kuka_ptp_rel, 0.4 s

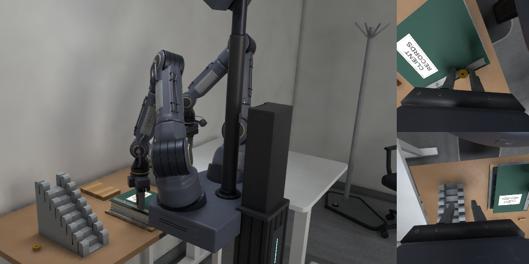R joints -18 11 -12 133 -27 42 27, 307 -201 211, 0 0 -100, -2 100 0, 40. L joints -57 58 -41 133 65 18 20, 292 96 80, 0 0 -100, -84 55 0, 32. Torso joints 577. Base. Camera -647 1079 746, 55 -79 -27, -81 -58 4

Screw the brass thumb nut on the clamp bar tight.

L: PTP_REL {A1 -2.35, A2 1.90, A3 -2.80, A4 0.03, A5 4.35, A6 2.73, A7 12.51}
L: GRIP(0.3)
